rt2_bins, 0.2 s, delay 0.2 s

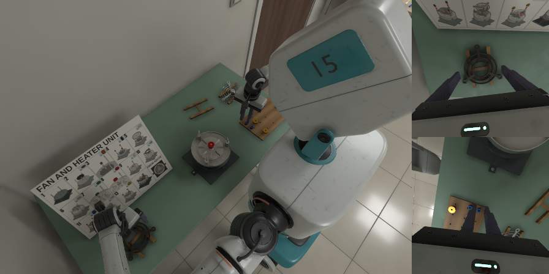R 390 -205 898, 0 1 -100, 98 19 0, 24. L 352 480 871, 0 0 -100, 17 -99 0, 125. Camera 59 388 1809, 37 -37 -85, -71 -71 0

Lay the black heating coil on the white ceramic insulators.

0 129 125 124 128 128 128 208 128 128 128 128 128 128 6
